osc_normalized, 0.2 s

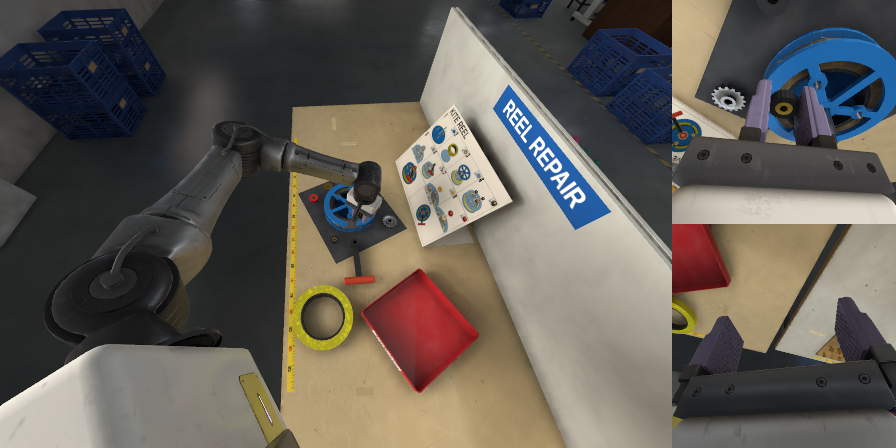R 400 -340 361, 0 0 -100, 0 -100 0, 94. L 510 316 108, 0 0 -100, -29 96 0, 27. Head 52 60. Camera 200 53 741, 30 39 -87, 79 -61 0

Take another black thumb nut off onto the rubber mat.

[0.000, 0.000, 0.000, 0.000, 0.000, 0.000, -1.00, 0.006, -0.057, -0.038, 0.000, -0.001, -0.555, 1.00, 0.000, 0.000]
